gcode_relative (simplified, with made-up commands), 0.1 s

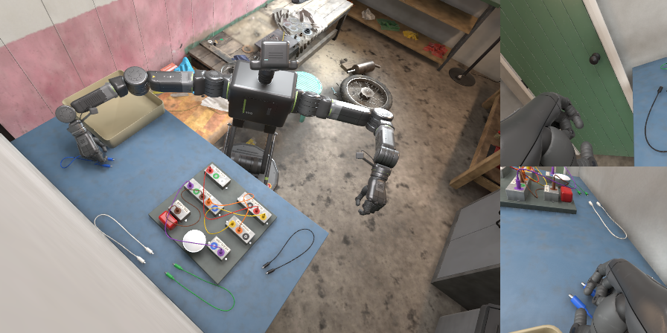R 425 -613 29, -18 34 -92, 88 47 0, 10, tips 18 29 107, 17 65 108, 7 43 74, -10 40 66, -21 39 59. L 534 439 192, 37 -20 -90, -92 0 -38, 11, tips 18 -29 106, 18 -65 108, 6 -44 74, -10 -40 66, -21 -39 60. Base. Camera 1010 -29 1103, -53 3 -85, -15 98 13

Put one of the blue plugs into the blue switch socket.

T1 G91 G1 X0.6 Y0.8 Z-5.7 A0.0 B0.1 C0.9 S10.5
T2 G91 G1 X0.0 Y0.0 Z0.0 A0.0 B0.0 C0.0 S10.9
